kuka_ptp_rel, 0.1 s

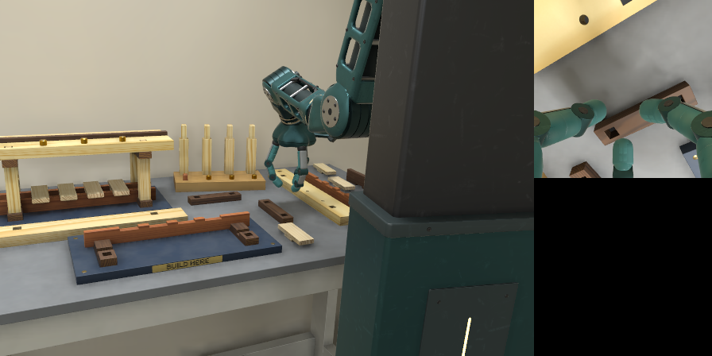R joints -12 10 90 -34 -79 -118, 481 29 75, 2 2 -100, -67 75 0, 34, tips 0 -25 152, 22 13 153, -22 13 152. Torso joints 811. Base. Camera -624 361 425, 93 -23 -28, -23 -97 5

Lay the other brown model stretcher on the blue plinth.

PTP_REL {A1 3.23, A2 3.04, A3 -4.60, A4 -0.64, A5 0.11, A6 2.31}
GRIP(33.8)
